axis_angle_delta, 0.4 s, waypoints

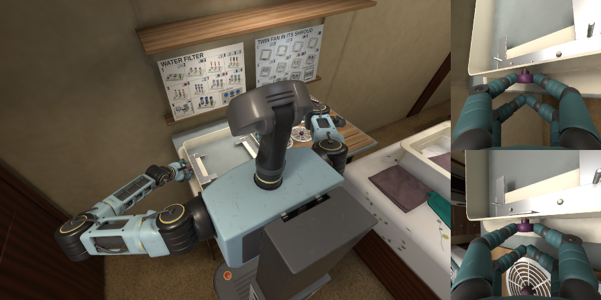R 468 -287 45, -51 40 -76, 82 -3 -57, 19, tips 19 -18 130, 19 17 131, -19 7 127, -19 -5 126. L 489 137 43, 47 -55 -69, -82 3 -58, 19, tips 19 16 130, 19 -19 131, -19 -6 127, -19 6 127. Base. Camera -188 204 828, 64 -27 -72, -44 -90 -6

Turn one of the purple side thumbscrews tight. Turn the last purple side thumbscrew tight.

right position: -0.1 0.1 0.1; rotation: -0.04 -1.00 0.00 5.1; gripper: 2.2; thumb: 0.0 -0.2 0.0; index: 0.0 0.2 0.0; middle: 0.0 0.2 0.0; ring: 0.0 -0.2 0.0
left position: -0.1 0.0 0.1; rotation: 0.03 1.00 0.01 5.2; gripper: 2.2; thumb: 0.0 0.2 0.0; index: 0.0 -0.2 0.0; middle: 0.0 -0.2 0.0; ring: 0.0 0.2 0.0
base: 0.0 0.0 0.0
